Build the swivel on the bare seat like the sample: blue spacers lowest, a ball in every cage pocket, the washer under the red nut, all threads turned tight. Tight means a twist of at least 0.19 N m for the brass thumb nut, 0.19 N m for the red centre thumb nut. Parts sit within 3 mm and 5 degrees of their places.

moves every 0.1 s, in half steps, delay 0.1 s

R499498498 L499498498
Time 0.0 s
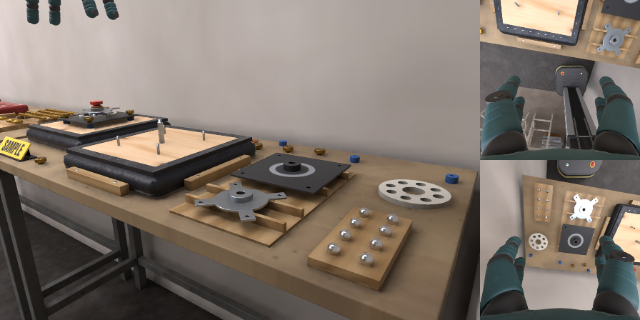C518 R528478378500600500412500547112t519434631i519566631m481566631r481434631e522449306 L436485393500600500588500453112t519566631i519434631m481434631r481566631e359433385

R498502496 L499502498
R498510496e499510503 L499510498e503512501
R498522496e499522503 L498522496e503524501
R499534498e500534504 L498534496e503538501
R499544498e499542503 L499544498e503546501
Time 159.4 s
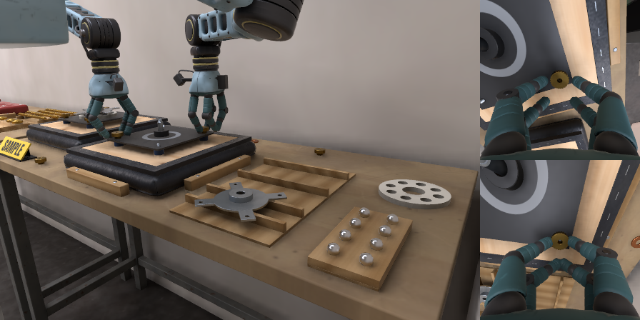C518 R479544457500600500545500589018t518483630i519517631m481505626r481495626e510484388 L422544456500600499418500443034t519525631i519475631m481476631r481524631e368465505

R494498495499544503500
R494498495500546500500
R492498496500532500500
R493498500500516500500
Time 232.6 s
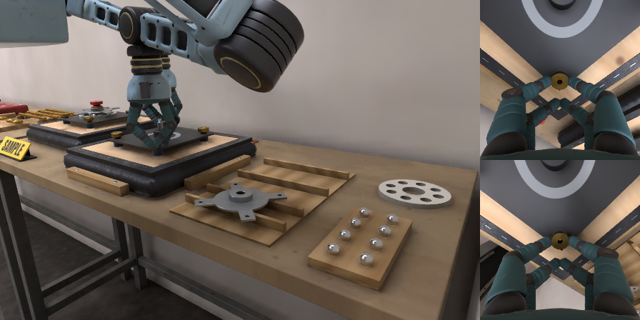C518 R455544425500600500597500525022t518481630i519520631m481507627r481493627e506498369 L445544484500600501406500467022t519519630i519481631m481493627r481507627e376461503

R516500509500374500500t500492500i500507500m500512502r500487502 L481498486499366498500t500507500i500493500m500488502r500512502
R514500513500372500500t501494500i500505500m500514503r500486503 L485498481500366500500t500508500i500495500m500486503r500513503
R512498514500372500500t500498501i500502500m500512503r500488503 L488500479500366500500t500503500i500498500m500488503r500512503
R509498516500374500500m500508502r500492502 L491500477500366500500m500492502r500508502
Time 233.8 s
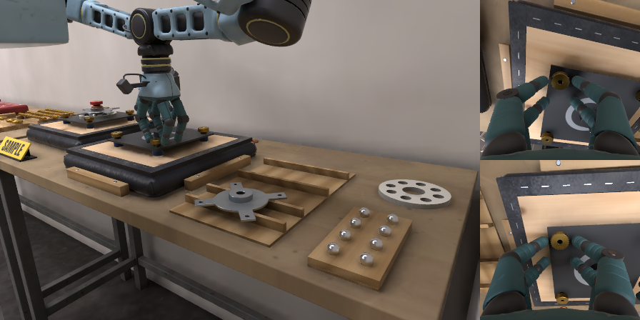C518 R456544433500600500416500555033t518476631i519525631m481524631r481476631e512486380 L445544476500600500594500465033t519525631i519475631m481476631r481524631e377465503

R478498503500372500500e502476530 L519498499499364498500
R477500499500372500500e501474529 L519498504499366498500
R478500496500374500500 L517500507500366500500
R479498490500374500500 L515500511500366500500
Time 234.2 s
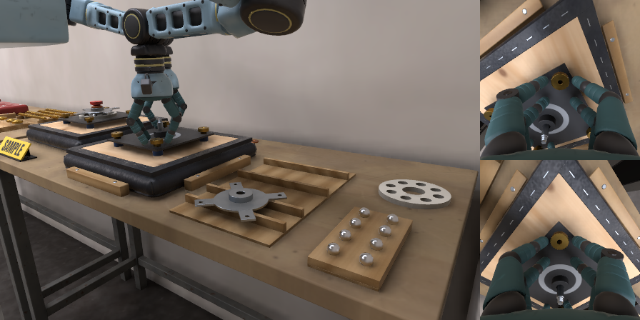C518 R452544434500600500405500468033t518476631i519525631m481524631r481476631e512481387 L450544476500600499582500557033t519525631i519475631m481475631r481524631e380468501

R481498486500372500500 L511500516502366499500
R486498483500372500500 L508498519502366499500
R487500482502372499500 L504498519500364500500
R492500481502374499500 L498498518500364500500
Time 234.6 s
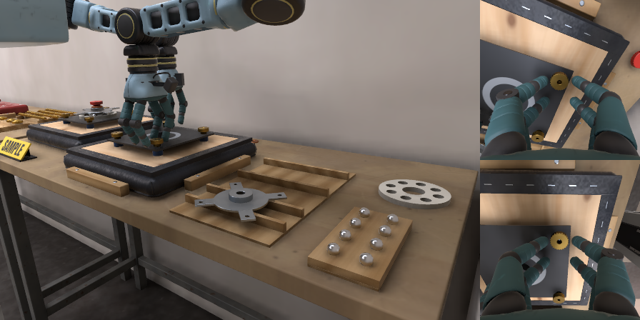C518 R449543431499600500449500414033t518476631i519525631m481524631r481476631e512478389 L451544479500600500522500598033t519525631i519475631m481475631r481524631e380470501

R495500479500374500500 L494500519500366500500
R500498478500374500500 L491500518500366500500e488506504
R502498479500380500500 L487498516500374500500
R503498486500418500500 L490498510500412500500
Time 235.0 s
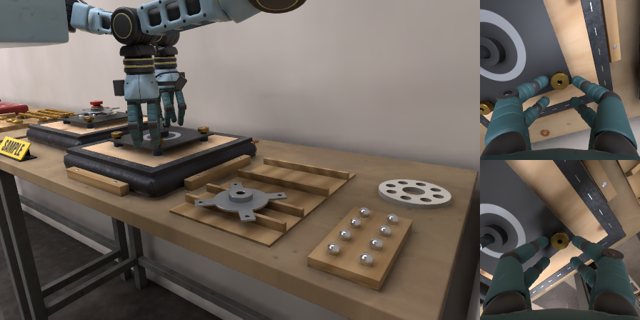C518 R449544428499600500526501404033t518476631i519525631m481524631r481476631e513473390 L451544483500600500441500581033t519525631i519475631m481475631r481524631e378472501

R500500493499460498500
L497500499500488500500
R499500498500498500500
hold
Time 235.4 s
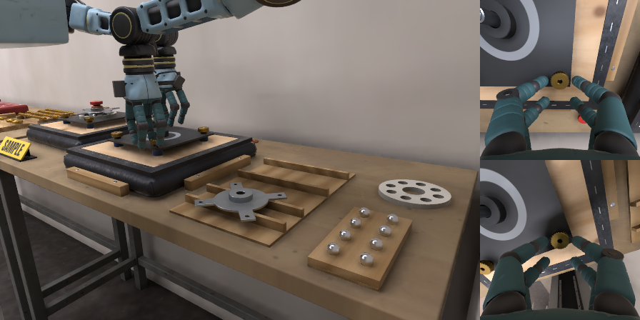C518 R449544427500600500551500414033t518476631i519525631m481524631r481476631e514471390 L450544484500600500420500561033t519525631i519475631m481475631r481524631e377473501

hold
R496498501500516500500t501506500i500494500m500494500r500506500 L501500497500516500500t500493500i500506500m500506500r500495500
R495498503500536500500t501513500i500488500m500488500r500512500 L504500495500536500500t500487500i500512500m500512500r500488500
R495500511500572500500i500488500r500512500 L506500491500574500500t500487500i500512500m500512500
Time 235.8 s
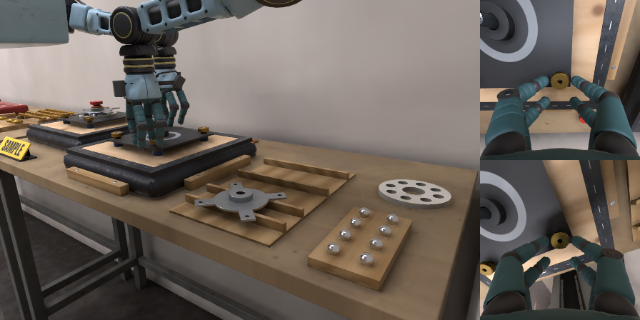C518 R449543427499600500547500411028t518478631i519523631m481522631r481478631e514471389 L450544484500600500424500565028t519522631i519477631m481478631r481522631e377473501

R496500515500602500500t500502499i500497499m500498499r500503499e493518505 L509500484500606500500t500497499i500503499m500503499r500497499
R498502518500620500500t500508495i500487494m500491495r500510495e493520505 L507500478500626500500t500492495i500514494m500510495r500490495
R503502518500626500500t500515492i500476488m500481490r500519489 L503500476502632499500t500485492i500526488m500519490r500481490
R504500517500628500500t500519491i500472485m500476487r500524487 L498500477502634499500t500481491i500530485m500524487r500476487
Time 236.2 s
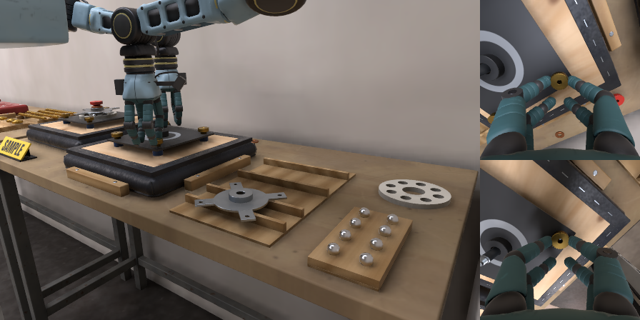C518 R449544430499600500485500401019t519483631i519518631m481512629r481488629e513474390 L451544481500600500479500598020t519517631i519481631m481488629r481512629e379472501

R509498516500628500500i500473486m500483490r500517490 L494498477500636500500m500517490r500483490
R511498512500628500500t500520492i500471486m500484492r500516492 L490498478500636500500t500480491i500530484m500516491r500484491
R514498510500628500500i500472486 L485498481500634500500
R516498506500628500500 L481498484500634500500i500530485e498482504
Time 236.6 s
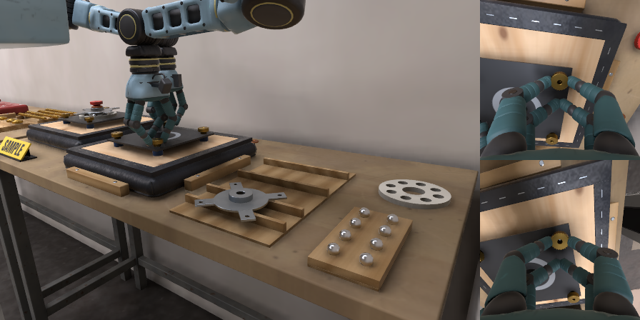C518 R451544433499600500418500442018t518483630i519517630m481506626r481495626e512479388 L451544477500600500561500580018t519516630i519482631m481495626r481505626e380470501

R517498503500628500500 L479498488500634500500
R518500497500628500500 L475498493500636500500
R515498494500626500500 L476498497500634500500
R515498490500626500500 L475498503500634500500
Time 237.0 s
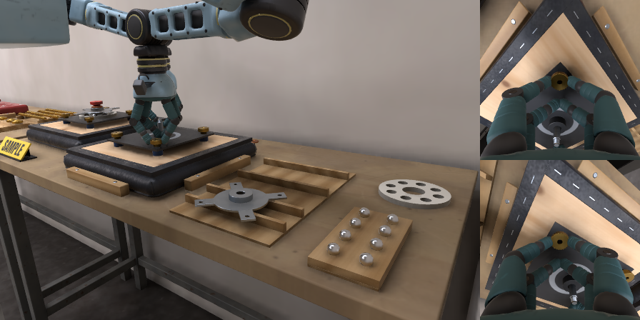C518 R454544434499600500402499519018t518483630i519517630m481506627r481495627e512483384 L447544475500600500600500507018t519516630i519482631m481495626r481505626e379467502

R513498486500628500500e499514471 L476498507500634500500
R510498483500628500500e499514471 L478498510500636500500
R506500481500628500500e498516472 L481500515500636500500
R504500481500628500500 L485498517502634499500
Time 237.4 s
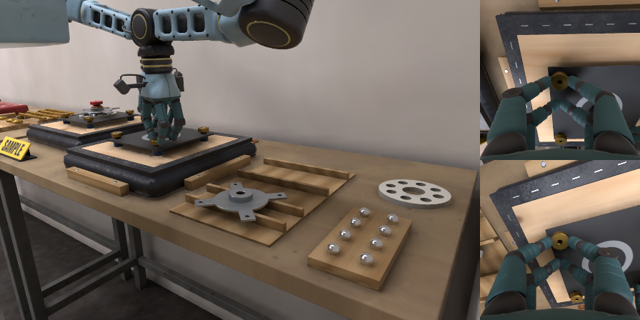C518 R458544432500600500446500584018t518483630i519517630m481506627r481495627e512486379 L444544476500600500570500429018t519516630i519482631m481495626r481505626e376465503

R500498478500628500500 L489498520502634499500
R495498479500628500500 L493500522500634500500
R492500478500628500500 L499498523500636500500e498490501
R487500482500626500500 L503498522500636500500e504488499
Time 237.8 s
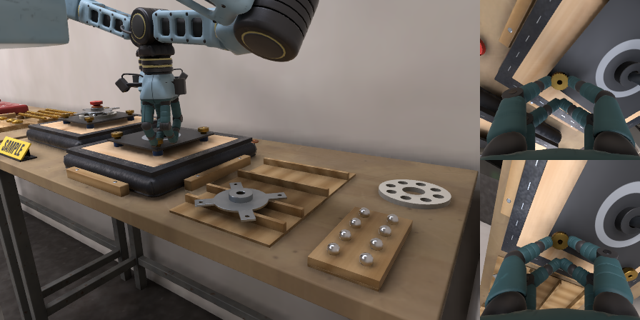C518 R458544428500600500524500597018t518484630i519517630m481506627r481495627e511490373 L442544480500600500493500400018t519516630i519482631m481495626r481505626e374464504

R483500483500626500500 L508498519500634500500e510490498
R481500486500628500500 L511500516500634500500e510492498
R480500489501628502500 L515500514500634500500
R478500493500628500500i499471485m500484490r500516490 L518498509500636500500
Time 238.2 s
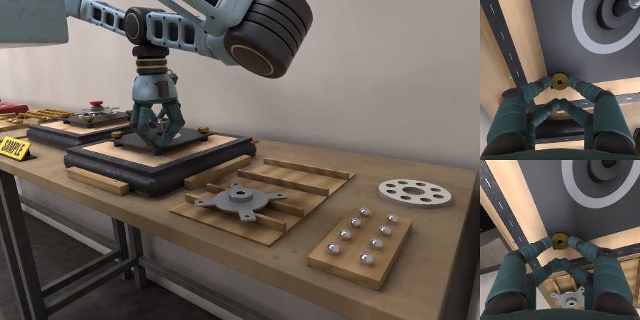C518 R456544425500600500587500550018t518484630i519517630m481506627r481495627e508496370 L444544483500600500420500440018t519516630i519482631m481495626r481505626e375462503

R478500496500620500500e474532498 L519498506500628500500
R484500499500582500500 L514498503500588500500
R490500500500540500500
L500498500502512499500
